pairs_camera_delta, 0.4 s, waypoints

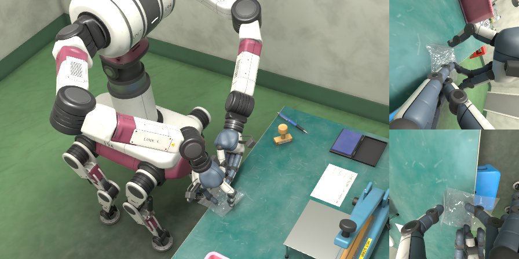R 80 208 1571, 40 73 55, -78 -5 63, 41, tips 0 -30 145, 23 103 129, 0 29 147, -23 98 133. L 77 145 1611, -26 95 -17, -74 -31 -60, 0, tips 0 -20 143, 23 -9 155, 0 -32 158, -23 -10 155. Camera 1268, -12 -71 -69

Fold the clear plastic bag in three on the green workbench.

R: position x=+0 y=+3 z=+3 rotation rx=-0.4 ry=+0.3 rz=-0.3 grip=-41 thumb thumb_x=+0 thumb_y=+22 thumb_z=-7 index index_x=+0 index_y=-7 index_z=+6 middle middle_x=+0 middle_y=-31 middle_z=-11 ring ring_x=+0 ring_y=-3 ring_z=+3 | L: position x=+0 y=+2 z=+2 rotation rx=+0.3 ry=-0.1 rz=+0.1 thumb thumb_x=+0 thumb_y=-18 thumb_z=-12 index index_x=+0 index_y=+0 index_z=+0 middle middle_x=+0 middle_y=+19 middle_z=-1 ring ring_x=+0 ring_y=+0 ring_z=+0
